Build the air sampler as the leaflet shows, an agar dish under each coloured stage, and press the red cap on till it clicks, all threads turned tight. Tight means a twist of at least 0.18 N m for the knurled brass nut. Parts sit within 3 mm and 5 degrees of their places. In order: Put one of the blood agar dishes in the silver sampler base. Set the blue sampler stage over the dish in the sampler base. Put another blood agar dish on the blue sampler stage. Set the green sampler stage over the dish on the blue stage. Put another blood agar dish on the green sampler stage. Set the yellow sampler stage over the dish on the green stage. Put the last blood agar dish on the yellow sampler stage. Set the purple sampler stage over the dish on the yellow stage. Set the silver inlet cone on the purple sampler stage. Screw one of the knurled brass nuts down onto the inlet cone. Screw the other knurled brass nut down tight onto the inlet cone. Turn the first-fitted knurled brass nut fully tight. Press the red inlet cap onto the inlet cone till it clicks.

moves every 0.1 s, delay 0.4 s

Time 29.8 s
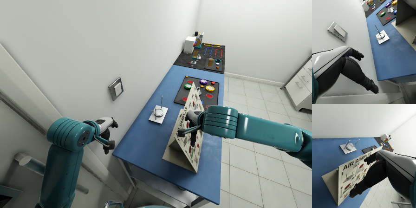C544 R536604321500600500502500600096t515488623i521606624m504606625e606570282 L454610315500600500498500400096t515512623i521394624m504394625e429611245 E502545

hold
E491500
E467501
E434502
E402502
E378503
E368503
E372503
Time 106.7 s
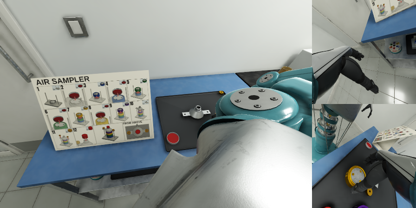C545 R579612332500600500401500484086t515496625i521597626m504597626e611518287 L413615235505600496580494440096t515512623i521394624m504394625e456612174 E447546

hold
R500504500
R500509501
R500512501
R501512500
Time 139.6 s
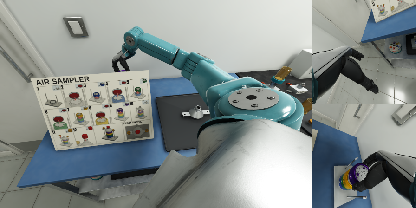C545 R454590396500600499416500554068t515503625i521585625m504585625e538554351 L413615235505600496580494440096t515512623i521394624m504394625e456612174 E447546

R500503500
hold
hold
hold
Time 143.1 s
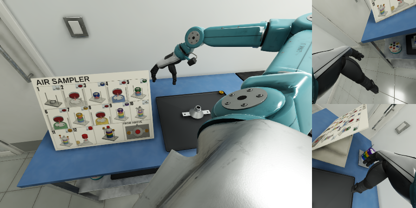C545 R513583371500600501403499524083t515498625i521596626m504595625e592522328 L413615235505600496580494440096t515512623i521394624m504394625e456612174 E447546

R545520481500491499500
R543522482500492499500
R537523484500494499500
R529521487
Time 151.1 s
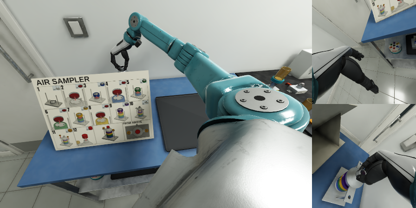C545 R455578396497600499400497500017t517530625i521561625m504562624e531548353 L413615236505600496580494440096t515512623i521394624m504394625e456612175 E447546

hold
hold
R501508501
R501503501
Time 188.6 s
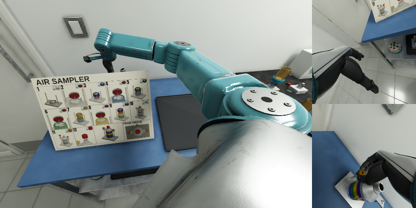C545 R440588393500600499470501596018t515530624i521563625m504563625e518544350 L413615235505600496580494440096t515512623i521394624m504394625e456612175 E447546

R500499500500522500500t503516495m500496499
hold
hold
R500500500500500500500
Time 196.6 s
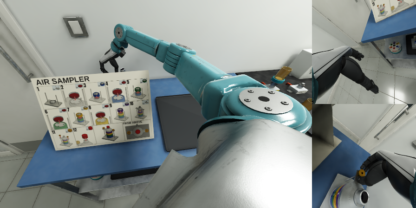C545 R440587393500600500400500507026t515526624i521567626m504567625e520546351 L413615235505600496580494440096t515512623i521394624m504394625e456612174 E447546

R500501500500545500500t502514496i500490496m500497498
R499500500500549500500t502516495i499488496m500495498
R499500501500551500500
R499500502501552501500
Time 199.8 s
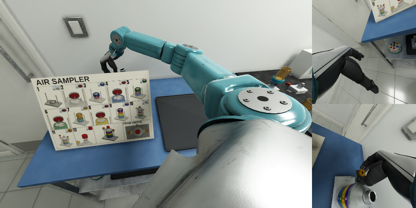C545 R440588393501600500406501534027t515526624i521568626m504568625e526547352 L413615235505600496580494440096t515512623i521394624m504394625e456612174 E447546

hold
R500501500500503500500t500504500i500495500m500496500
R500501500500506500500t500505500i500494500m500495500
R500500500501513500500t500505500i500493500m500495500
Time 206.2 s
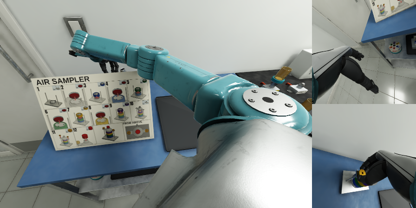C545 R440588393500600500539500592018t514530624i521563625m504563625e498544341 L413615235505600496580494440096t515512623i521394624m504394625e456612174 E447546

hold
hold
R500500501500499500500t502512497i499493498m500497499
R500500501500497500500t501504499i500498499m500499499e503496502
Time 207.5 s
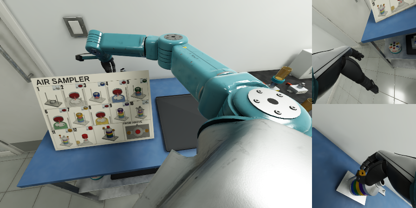C545 R440588393500600500481500598025t515527624i522566625m504567625e513539349 L413615235505600496580494440096t515512623i521394624m504394625e456612175 E447546

R501499500499456501500
R501499500500458500500
R501500500501460500500
R500500500500462500500
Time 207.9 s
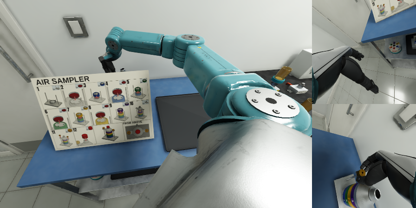C545 R440588393501600500420501560026t515526624i522567625m504568625e527540353 L413615235505600496580494440096t515512623i521394624m504394625e456612175 E447546

R500501499500474500500
R499500499500489500500
hold
hold
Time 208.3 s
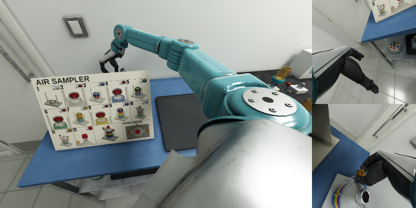C545 R441588393500600500400500504027t515526624i522567625m504568625e522543352 L413615235505600496580494440096t515512623i521394624m504394625e456612175 E447546

R500501500501502500500t500502500i500499500m500499501
R500501500501505500500t500505500i500496500m500496501
R501501500500513500500t500505500i500496500e519500505
R500500500500521500500t499500500i500495500m500494500
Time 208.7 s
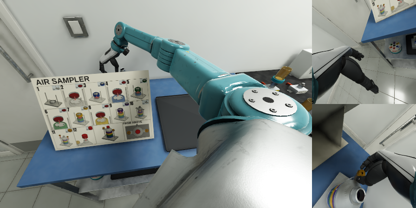C545 R440588393500600500401500488027t515526624i522567625m504568625e514542349 L413615235505600496580494440096t515512623i521394624m504394625e456612175 E447546

R500500500500531500500t500503499i499499499m500499499
R500500500500538500500t502509497i499495498m500497498
R500500500500542501500t503516496i499492498m500496498
R499500501500544501500t502516496i499490498m500495498
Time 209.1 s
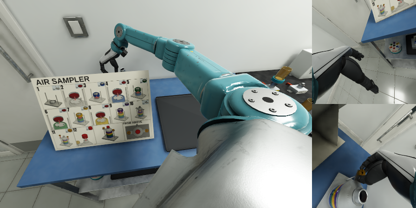C545 R440588393501600500400501501021t515529625i522565626m504565626e518543351 L413615235505600496580494440096t515512623i521394624m504394625e456612175 E447546

R499500501500545501500i499490497m501494498e491504499
R498500501500549500500
R499500502500554500500
R499499502501556501500
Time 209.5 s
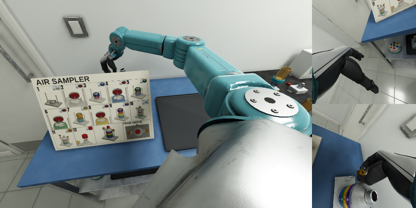C545 R440588392501600500416500554019t515531624i521564625m504564625e527541353 L413615235505600496580494440096t515512623i521394624m504394625e456612174 E447546

R500499502501555501500
R500500502500548500500e451494480
R500500502500540500500
R500499502501535500500t501511497i500495499m500496499
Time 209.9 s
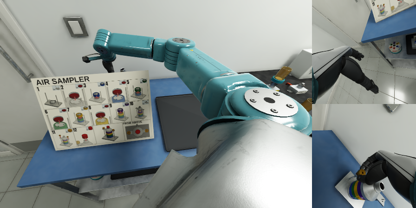C545 R440588393501600500474501597019t515530624i521563625m504564625e520542351 L413615235505600496580494440096t515512623i521394624m504394625e456612175 E447546

R501499501501525500500
R501499500500511499500
hold
hold
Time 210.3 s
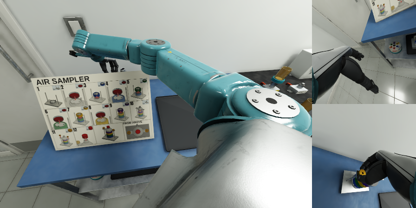C545 R440588393500600500540500592019t515530624i521563625m504564625e500540343 L413615235505600496580494440096t515512623i521394624m504394625e456612175 E447546

Rt501510497
R501500501501499500500t501505499i500497499m500498499
R501500501500497500500t500499500i500501500m500501500
R500500500500488500500
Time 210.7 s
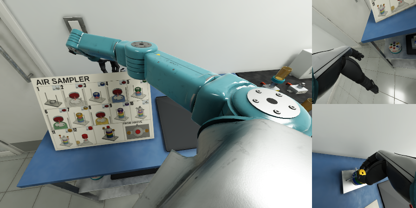C545 R440588393500600500554500584019t515530624i521563625m504564626e490540336 L413615235505600496580494440096t515512623i521394624m504394625e456612174 E447546

R500500500500477500500t500499500i500502500m500502500
R501500500500463500500t500499500i500503500m500503500e548500528
R500500499499451500500t500498500i500503500m500504500
R501501498499445500500t500498499
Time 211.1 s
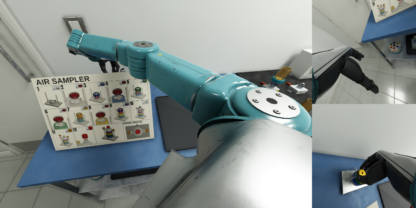C545 R440588394500600500551500586022t515528625i522564625m504565626e491540337 L413615235505600496580494440096t515512623i521394624m504394625e456612175 E447546

R501501498499444500500i500501500m500501500
R501500498499445500500e542501509
R500499498499446501500t500500501
R500500499499449501500t500501501m500499500
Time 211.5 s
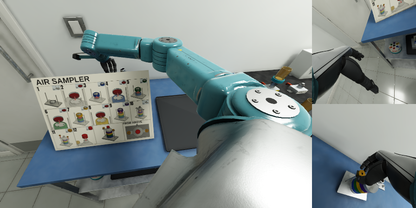C545 R440588393501600500494500600027t515526625i522567625m504568626e509540348 L413615235505600496580494440096t515512623i521394624m504394625e456612175 E447546

R500501500500453501500t500501500
R500500501500456501500
R501500500500458500500
R501499501500459500500
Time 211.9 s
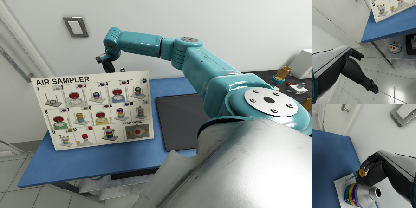C545 R440588393501600500425501566029t515525625i522568625m504569626e526542352 L413615235505600496580494440096t515512623i521394624m504394625e456612175 E447546

R500500500500469500500
hold
R500500500500497500500
hold
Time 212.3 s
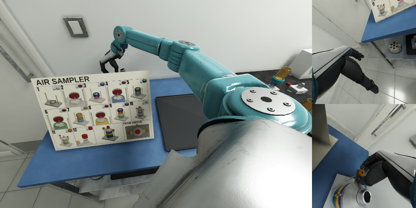C545 R441588393501600500400501508027t515526624i522568625m504568626e523544352 L413615235505600496580494440096t515512623i521394624m504394625e456612174 E447546

R500500500
hold
Ri500499500m500498499
R500500500501501500500t500504500i500495500m500494499
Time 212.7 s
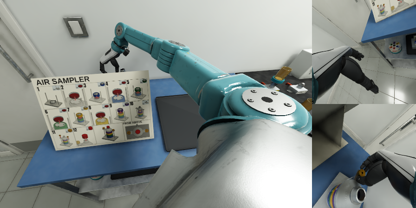C545 R440588393500600500401500488027t515526624i522568625m504568626e514543349 L413615235505600496580494440096t515512623i521394624m504394625e456612174 E447546

R500500500501503500500
R500500500500509500500t500504500i500495500m500495500
R500501500500517500500i499498499m500500499
R500501500500527500500t501508498i499495498m500498499e527498507
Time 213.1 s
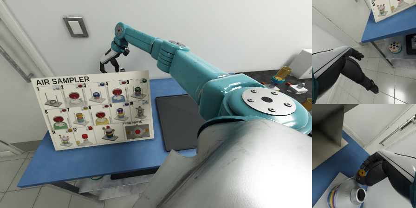C545 R440588393500600500401500488026t515526624i522567625m504567625e514543349 L413615235505600496580494440096t515512623i521394624m504394625e456612174 E447546

R500501500500536500500t502514496i499492497m500497498
R500500500500541500500t502515495i499491497m500496498
R499500500500544501500i499490497m500494498
R499500501500545501500e496504499
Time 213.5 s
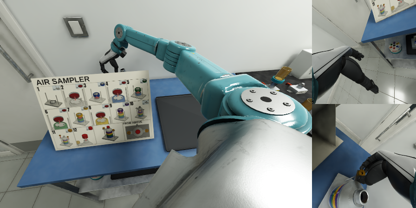C545 R440588393500600501400500507021t515528625i521563625m504564625e520544351 L413615235505600496580494440096t515512623i521394624m504394625e456612174 E447546

R499500501500547501500
R499500501500552501500
R499500502500555500500
R499500502500556500500
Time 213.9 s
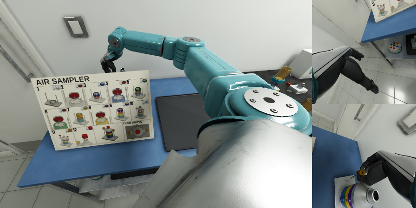C545 R440588393501600501422500562018t515530624i521563625m504563625e528542353 L413615235505600496580494440096t515512623i521394624m504394625e456612175 E447546

R500499501500552500500
R500499501500543500500
R500499501500536500500
R500499501501530500500t500512497i500493498m501497499
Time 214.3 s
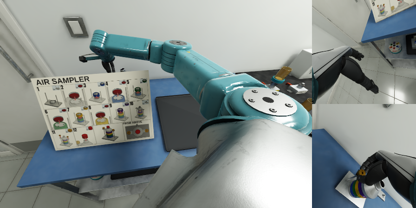C545 R440588393500600500486500599018t515529624i521563625m503562624e517543350 L413615235505600496580494440096t515512623i521394624m504394625e456612175 E447546

R500500500501517500500t500510498i500494499m501498500
hold
Rt502510498m500496499
hold
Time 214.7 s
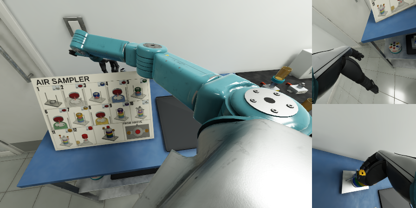C545 R440588393500600500546500589018t515529624i521562625m503562624e497542341 L413615235505600496580494440096t515512623i521394624m504394625e456612174 E447546

R500500500t501507498i500496499m500498499
R500500500500499500500t500502500i500499500m500499500
R500500500500495500500t500499500i500501500m500501500
R500500500500486500500t500499500i500502500m500502500e521500516
R500500500499476500500t500498500i500502500m500503500
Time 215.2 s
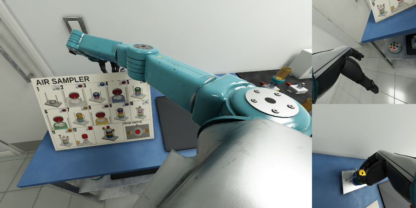C545 R440588393500600501554500584019t514529624i521562626m504563625e490541336 L413615235505600496580494440096t515512623i521394624m504394625e456612174 E447546

R501500499499465500500t500497500i500503500m500503500
R501500499500458500500
R500500499500455500500t500499500i500503500
R500500499499455500500t501501500
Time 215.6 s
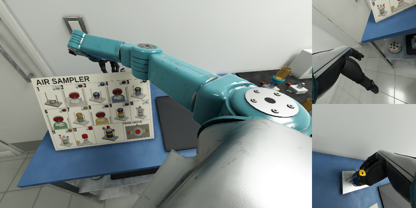C545 R440588394500600501546499589022t514527624i521564626m504565625e495542340 L413615235505600496580494440096t515512623i521394624m504394625e456612175 E447546

R500500499499455500500i500501500e535498510
R501500499499455500500
R501500500499455501500
R501501500499455501500
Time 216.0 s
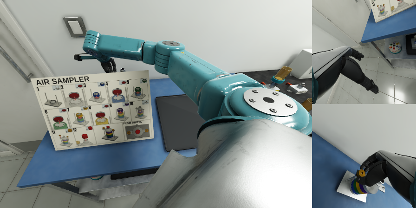C545 R440588393501600501490499599028t514525624i521567626m504567625e513543349 L413615235505600496580494440096t515512623i521394624m504394625e456612174 E447546

R501500501500455501500
R501499501500460501500
R500499500500476500500
hold
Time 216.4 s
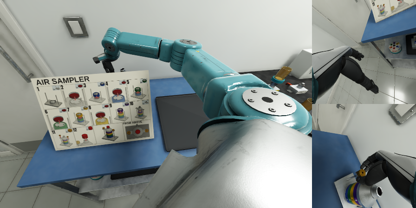C545 R440588392501600500430501572027t515526624i521568626m504567625e526544352 L413615235505600496580494440096t515512623i521394624m504394625e456612175 E447546

R499501500501499500500
R500500500
hold
hold
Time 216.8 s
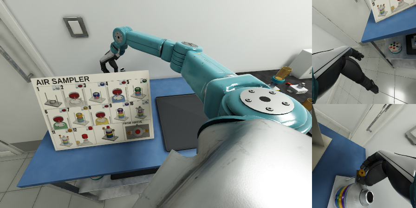C545 R440588393500600500403500526027t515526624i521568626m504568625e525545352 L413615235505600496580494440096t515512623i521394624m504394625e456612174 E447546

R500501500499502500500t500504500i500494500m500496500
R500501500499505500500t500505500i500493500m500495500
R500501500500513500500t500505500i500493500m500494500
R500500500500521499500t500502499i500497499m500499499
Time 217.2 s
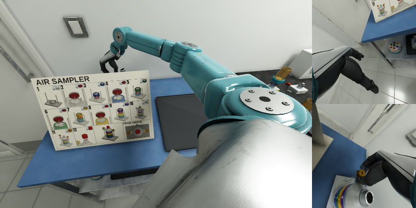C545 R440588393500600501403500525027t515526624i521568626m504568625e525545352 L413615235505600496580494440096t515512623i521394624m504394625e456612174 E447546

R500500500500533499500t501509497i499493497m501497498
R500501501500543500500t502516495i499489496m501495497
R500500501500549500500t503517495i499488496m500493498
R500500502500552500500
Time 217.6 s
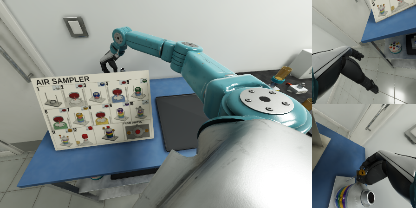C545 R440588393500600500406500534020t515529625i522563626m504564626e526545352 L413615235505600496580494440096t515512623i521394624m504394625e456612174 E447546

R499500502501553500500
R500499502501553500500
R500499502501550500500t501517495m501495498e452495482
R500499501501547500500
